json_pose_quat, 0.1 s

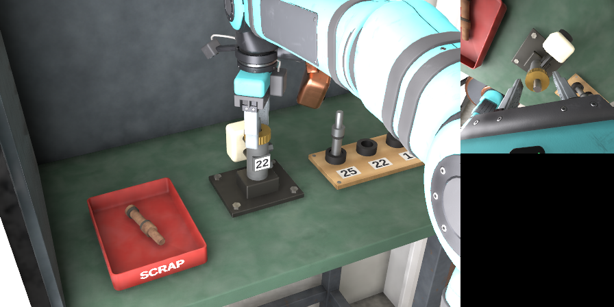R 672 86 954, 0 0 -100, 90 -43 0, 62. Camera -114 244 1453, 82 -11 -56, -16 -99 -3
{"arm": {"position": [0.672, 0.086, 0.954], "rotation": [0.000, -0.846, -0.533, -0.001], "gripper": 0.062}}

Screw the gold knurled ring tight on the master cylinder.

{"arm": {"position": [0.672, 0.086, 0.976]}}
